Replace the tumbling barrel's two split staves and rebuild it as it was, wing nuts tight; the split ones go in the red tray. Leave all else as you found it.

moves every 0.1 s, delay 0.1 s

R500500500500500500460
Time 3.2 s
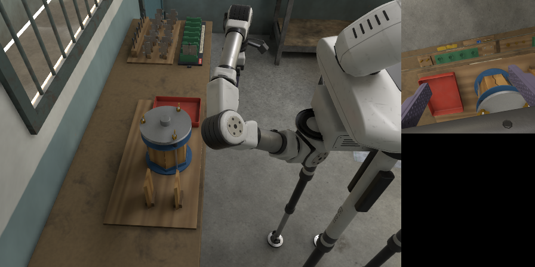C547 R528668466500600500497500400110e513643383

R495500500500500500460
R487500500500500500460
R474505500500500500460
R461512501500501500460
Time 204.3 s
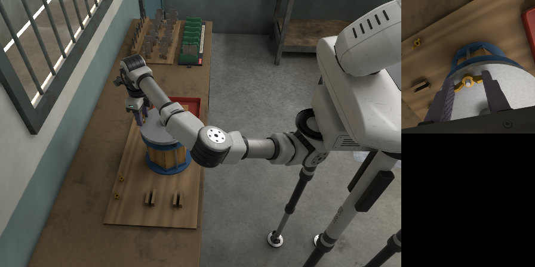C547 R447701451500600500533500594039e505659383

hold
R500500500500500500515
hold
hold
hold
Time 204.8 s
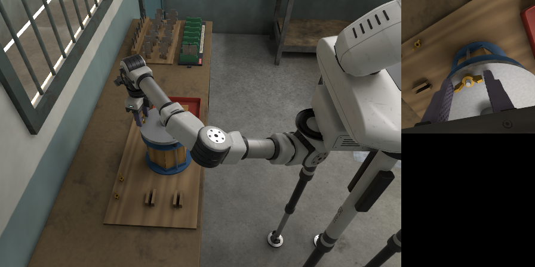C547 R447701451500600500533500594053e505660383

hold
hold
R500488500
R499478500
R492478499
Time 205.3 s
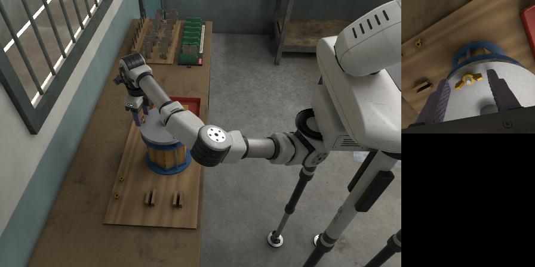C547 R447697451499600500533500594053e506657384

R481489497500498499500
R468504492500494499500
R460518485500490500500
R461530477500485500500
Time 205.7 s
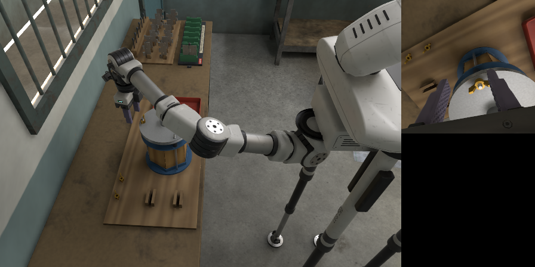C547 R435697447500600500526499597053e503659391

R467537471500480500500
R475542467499477501500
R482546464499477501500
R490548464500478501500
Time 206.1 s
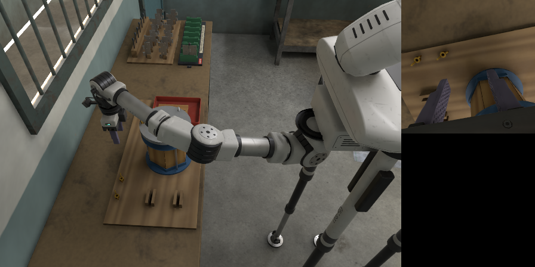C547 R424713434500600500496500600053e501668389

R495549466500479501500
R500549471500483501500
R502547478500488500500
R502538486500493500500
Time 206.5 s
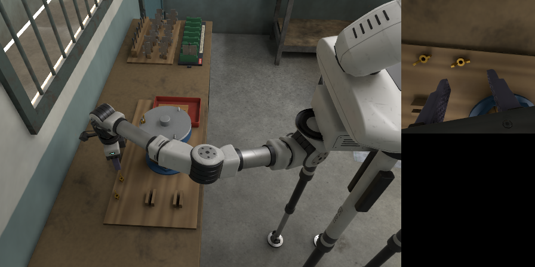C547 R424734422500600500471500596053e502676378

R501527494
R501513499500499500500
hold
R500500500
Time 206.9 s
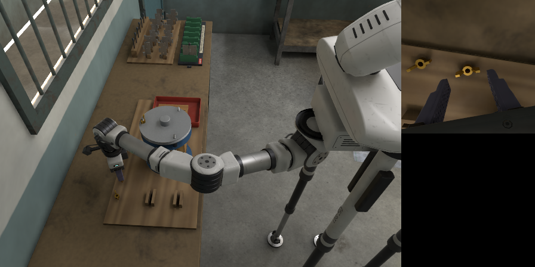C547 R424741421500600501468500595053e503680376

hold
R500502500
R500509500
R500518499
R499521499
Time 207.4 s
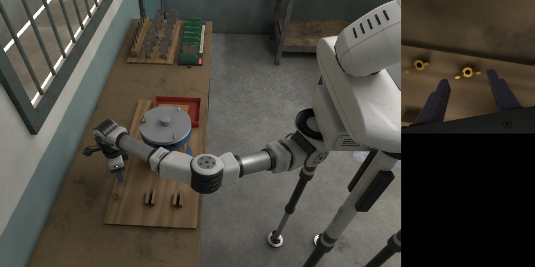C547 R424745421500600500468500595053e503682376

R499519500
R500512501
hold
hold
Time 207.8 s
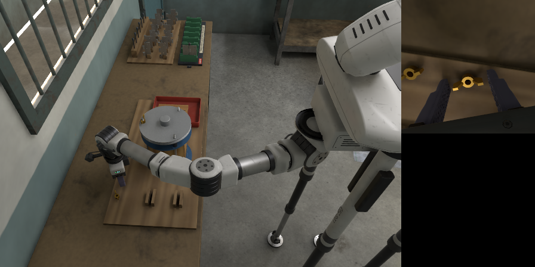C547 R424750421500600501468500595053e502684376

R500499500499500500460
R500500499499500500460
R500500500500500500460
hold
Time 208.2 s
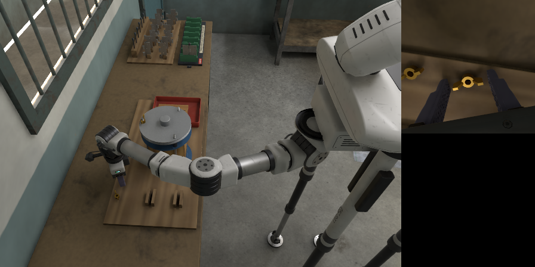C547 R424750420500600500468500595048e502684376

R500500500500500500460
R500500500500500500490
R500500500500500500490
R500500500500500500490
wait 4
R500488500
R500475500
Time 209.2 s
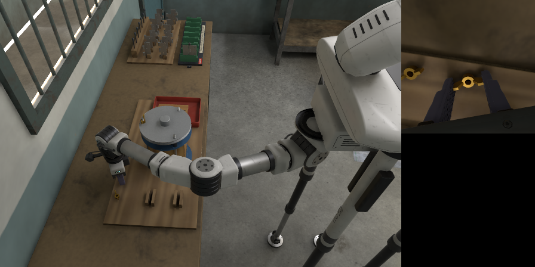C547 R424750421500600500468500595039e502683376

R502459500500501500500
R504450501500503500500
R506442501500505500500
R510440502500507500500
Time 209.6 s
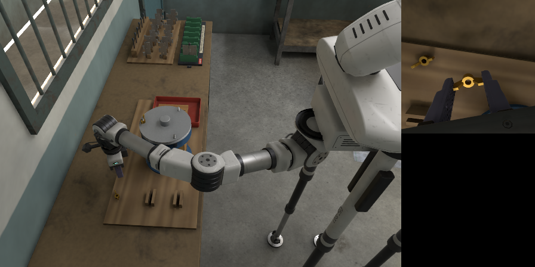C547 R425732421500600500471500596039e504673376

R515440503500508500500
R520442504500509499500
R527445505501510499500e511475492
R533449507501511500500e513477488
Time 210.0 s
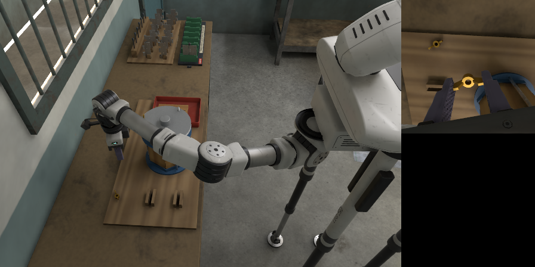C547 R432707422500600500482500598039e508661373

R540456508500511500500
R546463509500510499500
R552473510500509499500
R556482511500508499500
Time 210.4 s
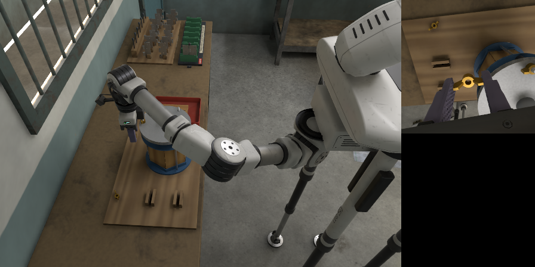C547 R449690425499600500497500600039e516653366

R557492512500507499500
R553501511500505499500
R540509508
R526511505
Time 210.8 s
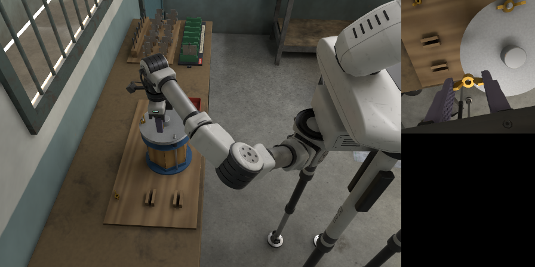C547 R472688430499600499506501600039e523650358

R512508503
hold
hold
hold
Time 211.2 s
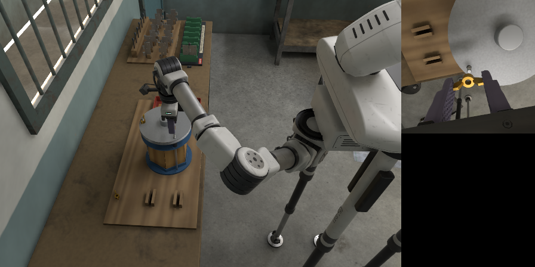C547 R476690431500600500506500600039e524650356

R501511501
R502520501
R502521501
R500516500
